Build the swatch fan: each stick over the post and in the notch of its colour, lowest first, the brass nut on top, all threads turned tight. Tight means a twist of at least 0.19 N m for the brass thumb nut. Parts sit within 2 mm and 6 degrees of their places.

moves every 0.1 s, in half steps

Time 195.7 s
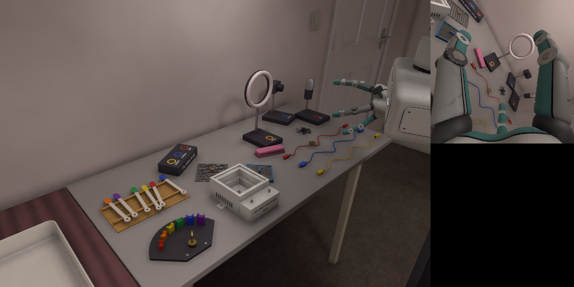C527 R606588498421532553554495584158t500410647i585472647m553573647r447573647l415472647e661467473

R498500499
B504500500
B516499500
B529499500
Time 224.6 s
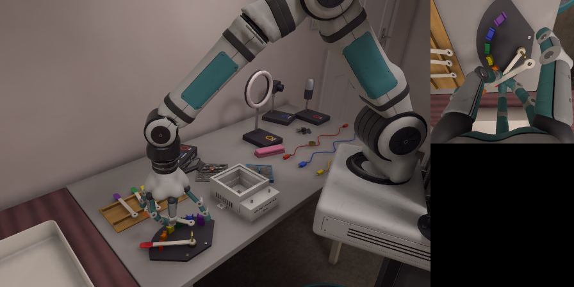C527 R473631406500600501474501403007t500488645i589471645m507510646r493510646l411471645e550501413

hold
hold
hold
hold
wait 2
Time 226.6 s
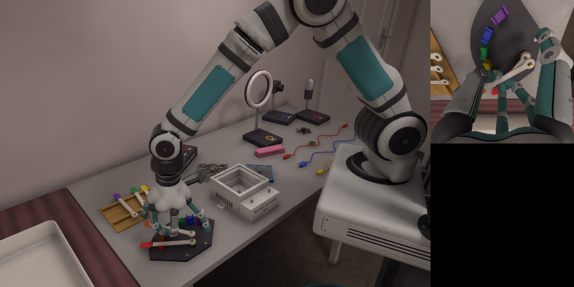C527 R473640406497600499475498403008t500488646i589471645m507509646r493509646l411471645e546504413

R504520501491500501500
R503518503486500504500
R502514505479500505500
R502510505476500507500t500511493m497491495r503491495
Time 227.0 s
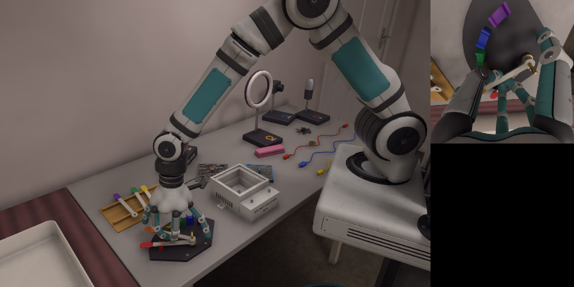C527 R473644406495599486475486404008t500488646i589471645m507509646r493509646l411471645e544506416

R502506505481500506500t500504498m499497498r501497498
R501502503488500504500t500499500m500501500r500501500
R502500501m501501500
R502500501497500501500t500499500r499501500
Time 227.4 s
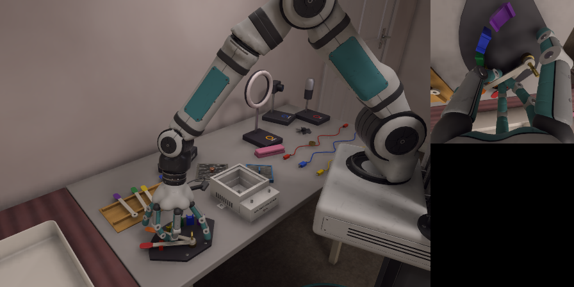C527 R473645406492597479476478406010t500486646i589471645m507510645r492511646l411471645e544506419

Rm501501500
Rt500497500m503503501r498502500
Rt500497499m503504501r498503500
Rt500497499m504505501
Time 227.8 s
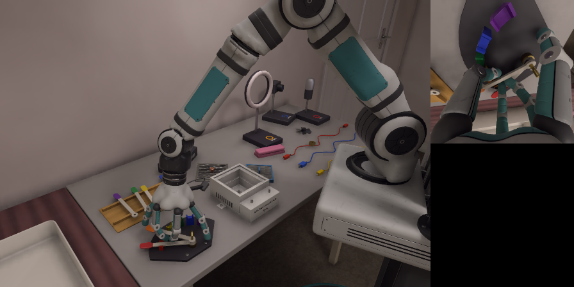C527 R473645406492597478476477406014t500484646i589471645m507511645r491512646l411471645e544506419

Rt500499500
Rm504505502
R503490499m504505502
R502478501502502501500t500501500
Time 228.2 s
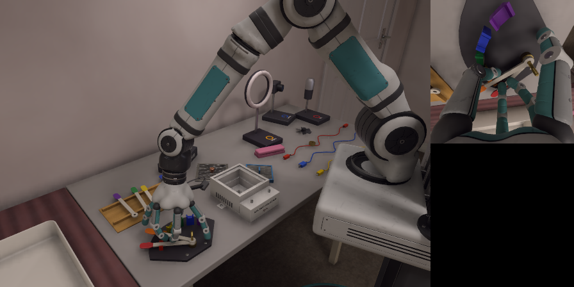C527 R473644406492597479476477406019t500483646i589471645m511515646r490514646l411471645e544506419

R499460510506506500500m502503502
R493452519511510498500t500499501i524492484m500500501l477492484
R486462529516516497500t500501500i523492485m500499500r500499500l477493485
R479478537520522497500t500504498i517494489m497496497r503496498l483495489
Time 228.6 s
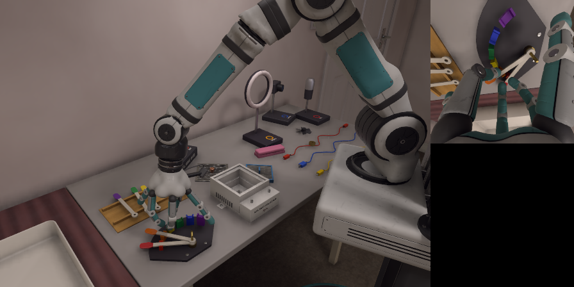C527 R470636411492599489466487407020t500483646i609465633m512516647r490514646l392465633e548502418

R475492546520528497500t500500501i507498494m499498500r500501501l492498494
R473500552516530497500t500498501
R471504558508532496500l498499498
R470506562502534494500
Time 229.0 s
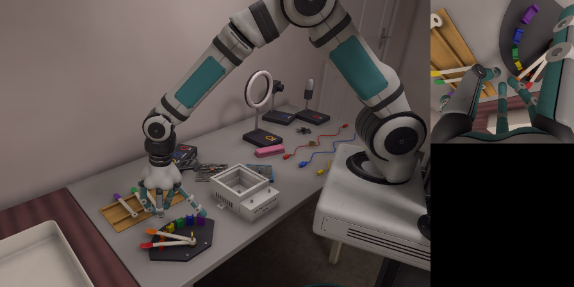C527 R464636423494600500445497417019t500482647i612464630m511515647r490514647l387464630e545505420

R467508563499534496500
R467508563499534496500
R467506563499534496500
R469506563499534496500l498499498
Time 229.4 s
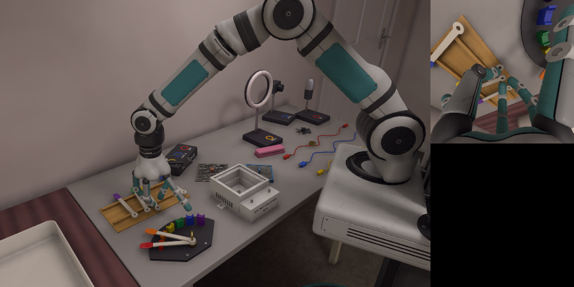C527 R456638437499600500425499434020t500482647i612464630m511514647r490514647l389464631e538512426

R470506562501530498500
R472506556501524498500
R480504540500514500500l499500499
R489502526
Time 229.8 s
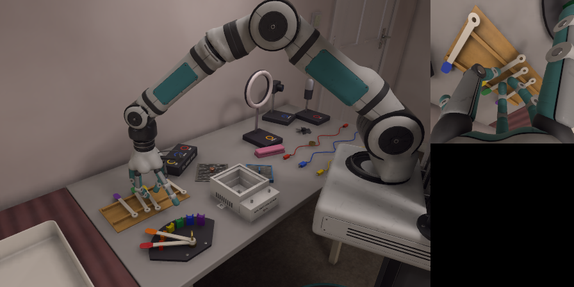C527 R450640447500600500416500446020t500482647i612464630m511514647r490514647l387463629e533518431

R496498511
R501498503500500500500
hold
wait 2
R504506501
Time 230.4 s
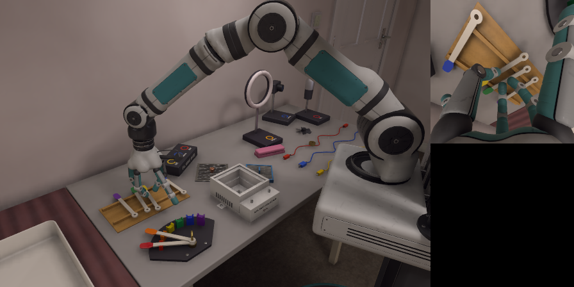C527 R450640448500600500416500446020t500482647i612464630m511514647r490514647l389464631e533519432

R502516501
R502524501
R502526501t500502500m498498500r501498500
R502522501t500505500m496496500r503495500
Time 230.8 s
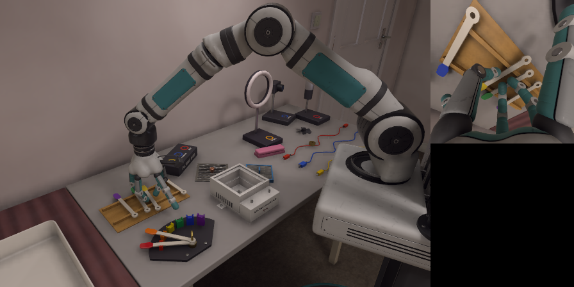C527 R450645448500600500416500446019t500482647i612464630m511514647r490514647l389464631e531522432

R502516501t500505500m496496500
R502508501t500502499m499499499r501498499
Rt500506497m497495497r503495497l499500499
Rt500511493i497501503m494491494r506491494l502501502
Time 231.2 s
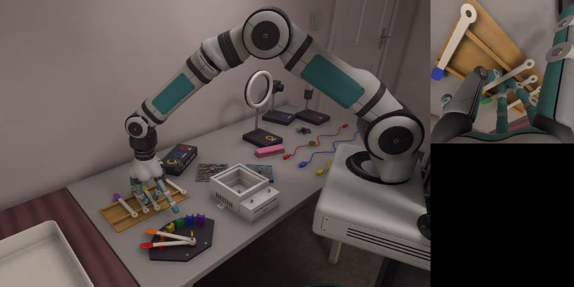C527 R450648448500600500416500446011t500486646i612464630m508511646r492511647l389464631e530523433

Rt500516491i494502505m492488492r509488492l505502504
Ri494502506r508489492l507502506
Ri494502505l507502505
R502494501i494502505l506502505
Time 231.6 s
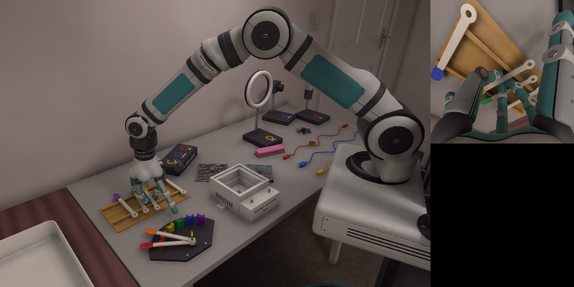C527 R450648448500600500416500446007t500488646i607465635m507510646r494510646l395466636e530523433

R502486501i493502505l506502504
R503474499r506489493l506502504
R506454496500496500500l503501502
R513438488500492500500t500514491i497501502l504501502
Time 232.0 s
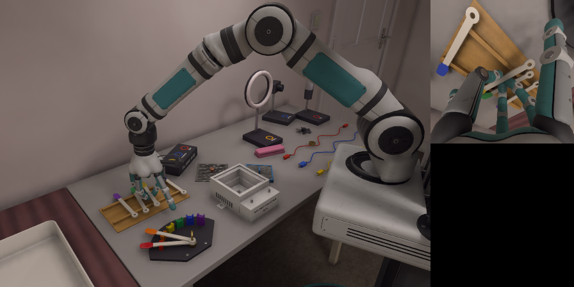C527 R450642448500600500417500445007t500488646i600468640m506510646r494510646l402468641e532520432

R528440461500486500500i496501503
R546456436500480500500
R556474420500476500500i498500501l504501502
R559486417500476500500i502499498l504501502
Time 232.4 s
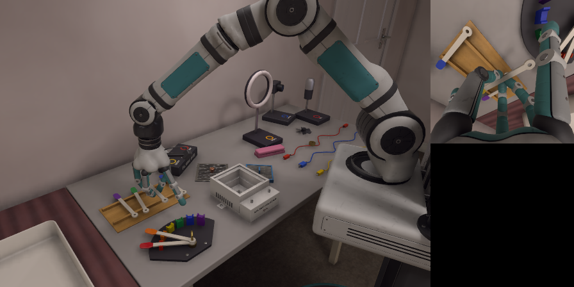C527 R459633435499600500425500434007t500488646i597468642m506510646r494510646l405469643e541509426

R560492415501478498500
R559492417499478497500m494489493l503501501
R552494425498480499500
R545494439498486499500l502501501
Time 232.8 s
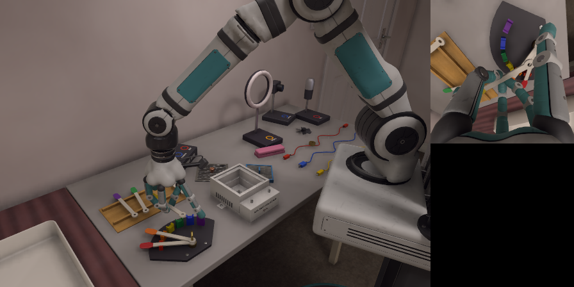C527 R471631417500600500437500422007t500488646i595469643m506510646r494510646l410471645e549502418

R532494458500492500500
R519496475
R510498489
R503498497498500499500
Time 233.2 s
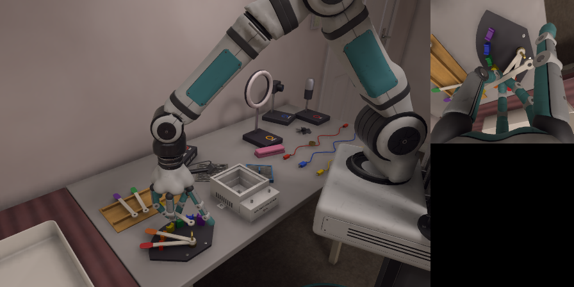C527 R475631410500600501440500420007t500488646i595469643m507510646r494510646l411471645e552500415

R502498501
hold
hold
hold
hold
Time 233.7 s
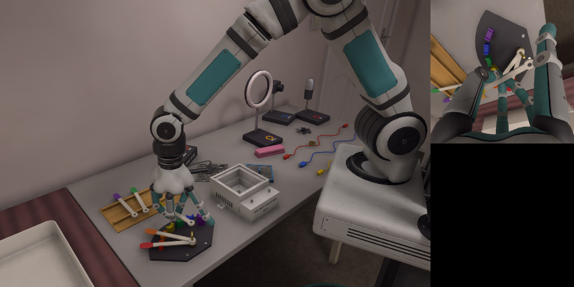C527 R475631410500600500440500420007t500488646i595469643m507510646r494510646l411471645e552500415

R502508501499500502500
R502520501499498504500
R502528501499498504500
R504528501499498504500
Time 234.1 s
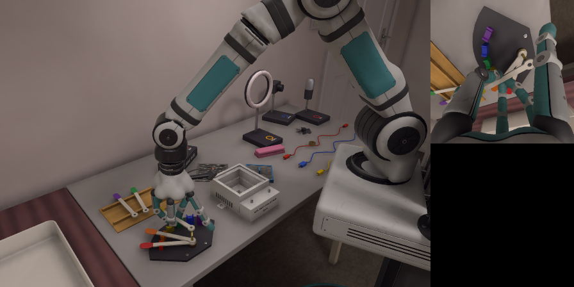C527 R475636410498600499441498419007t500488646i595469643m507510646r494510646l411471645e550502415

R504524501
R504518501
R502508501r505488493
R502502501
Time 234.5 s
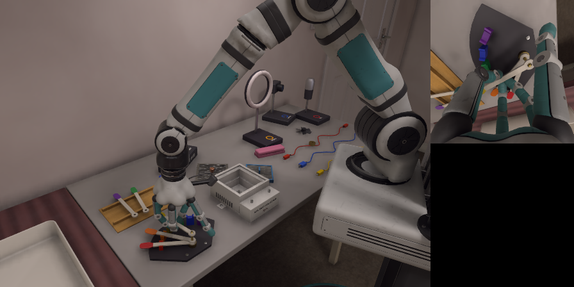C527 R475640410498600499441498419007t500488646i595469643m506510646r493509646l411471645e548503415

hold
hold
hold
R501506503
R502512501
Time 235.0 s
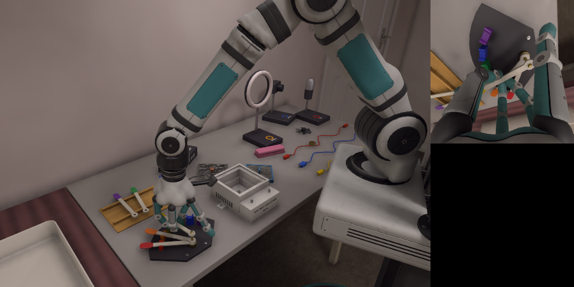C527 R475640410497600499441498419007t500488646i595469643m506510646r493509646l411471645e547504415

R502514501494500506500
R504514501485500512500m495489494r506488492
R505510504480500514500
R505508504480500514500t500511493i504499497m496492495r505491494
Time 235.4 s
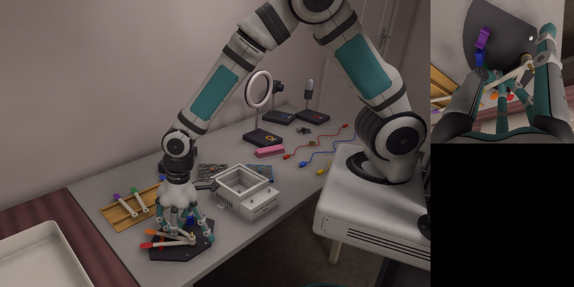C527 R475643410491599490442486420007t500488646i595469643m506509646r493509646l411471645e547503418

R503506503486500510500t500504498i501500499m499498499r501497499
R502506501492500506500t500501500i501500500m500501500r500501500
R502504501497500503500t500500499m501501500r500501500
R502502501499500502500t500500499m501502501r500501500
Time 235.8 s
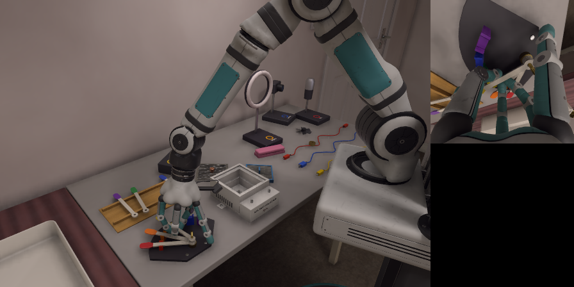C527 R475644411485597483443477421009t500486647i594469644m506509645r492510646l411471645e548503420

Rt500499499m501502501r499501500
R503502499t500497500i504499498m503505501r498503500l496499498
Rt500496500i503499498m504506502r497504500
Rm505507502
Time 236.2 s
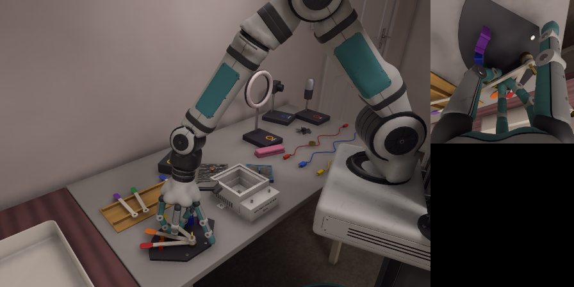C527 R475644411485597482443477421013t500483646i597468642m506510644r491512646l408470644e548503420

Rt500499500m506508503l498499499
R503498499m506508503r499503500
R503490499m506508504
R499478502m505508504
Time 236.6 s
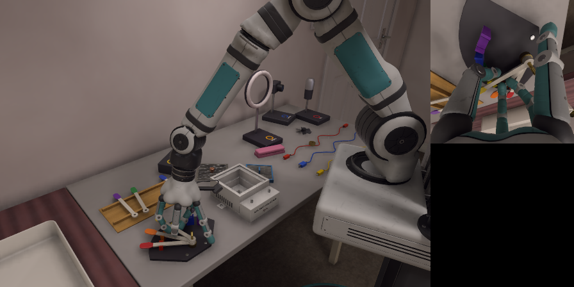C527 R475644411485597483443477421019t500482646i596469643m510514644r489515646l406470643e548503420

R490460511507504498500m504506504
R479452524514508496500t500500501i517494486m501501501r500500501l481494486
R462466542519514494500t500501500m499498499
R449488556522522493500t500506497i514496489m496493496r503496498l486496490
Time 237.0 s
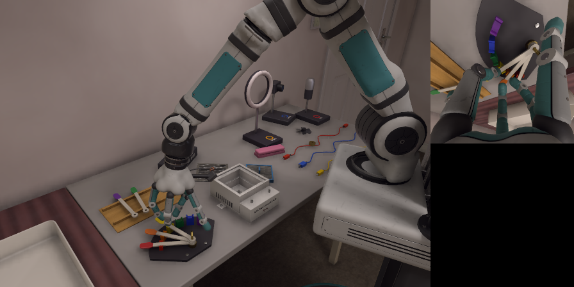C527 R470636416487599492437485423024t500482646i604466637m513519648r489516647l394466635e550501420

R436504567516524491500t500499500i509497492m497496499r501499500l493498494
R432508574506524489500t500504498i505499496m497496498r502496498l499500499
R430510577500524489500t500507497i500500499m496494497r504494497l505501504
R433510576500524489500t500498501i503499497m501500501r499501501l499499499
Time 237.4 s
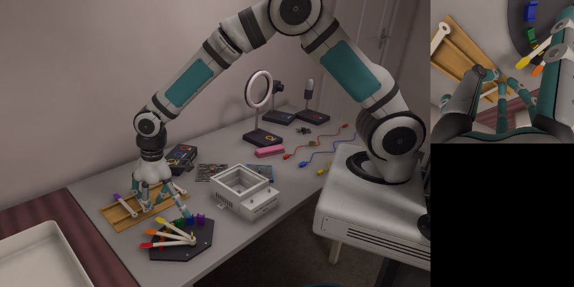C527 R457637430494600500425495434016t500485645i610464631m510514645r491513645l389464630e538511424

R440510568499520491500m501501502l498499498
R449508556499516496500
R465504541501510498500
R481502525
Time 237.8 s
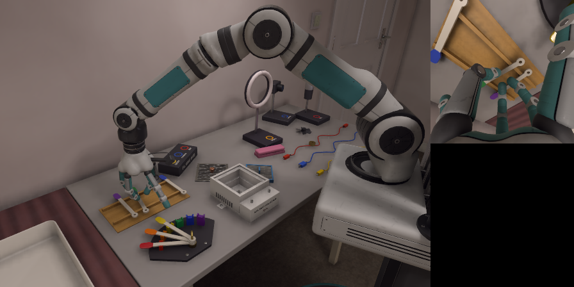C527 R444640444500600500416500446019t500483646i613463629m510514647r490514646l388463629e530523430

R493500513
hold
hold
hold
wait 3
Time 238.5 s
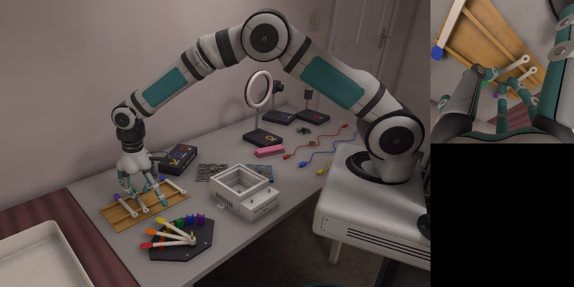C527 R443640446500600500416500446019t500482646i613463629m510514647r490514647l387463629e529524431

R501498498
hold
hold
hold
R500504500500502500500
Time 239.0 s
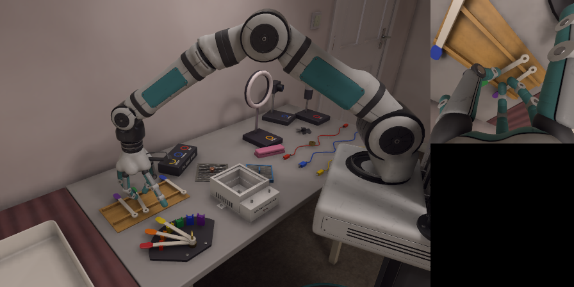C527 R442640445500600500416500446019t500482646i613463629m510514647r490514647l387463629e529524431

R498514499
R499524497498504499500
R499526497t500501500m499498500r501499500
R500524500t500504500m497496500r503496500
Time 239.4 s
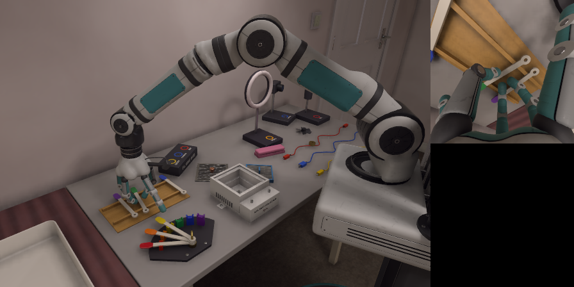C527 R442645445500600499415500448019t500482646i613463629m510514647r490514647l387463629e527527431

R502516501m497496500
Rt500504501m497496500r503496500
Rt500502499m498497498r502498498
R502498501t500508495i496501504m495493495r504494495l504501503
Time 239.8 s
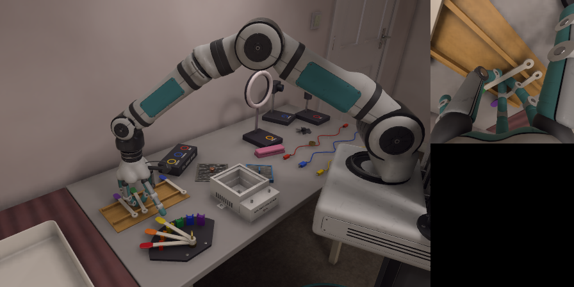C527 R442647445500600499415500448011t500486647i613463629m508511647r492511647l387463629e526529431

Rt500514491i494502505m492489492r507490493l506502505
Rt500515491i494502505m492489492r507490493l506502505
Ri494502505l506502505
R502496501i494502505l506502505
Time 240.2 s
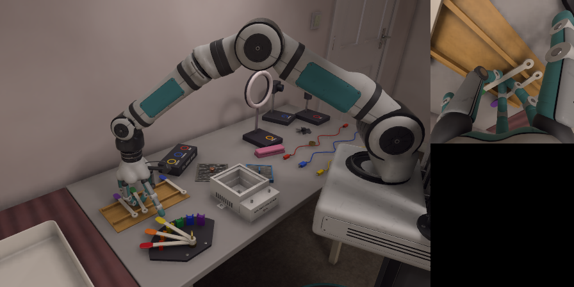C527 R442647445500600499415500448007t500488645i607465634m506510646r493510645l393465634e526529431

R502486501i494502505l506502504
R504472499i494502504l506502504
R510450495i494502504l506502504
R517434487l506502504
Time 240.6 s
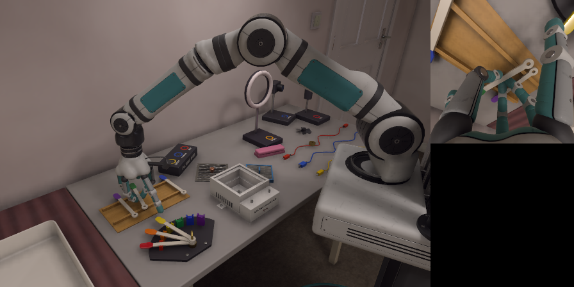C527 R442642444500600499415500448007t500488645i599468640m506510646r493510645l401467639e528525431

R541440468i495502503m494489493r506490494l506502504
R567460447500502500500l507502504
R582476436i496501502l507502504
R585488432i497501502
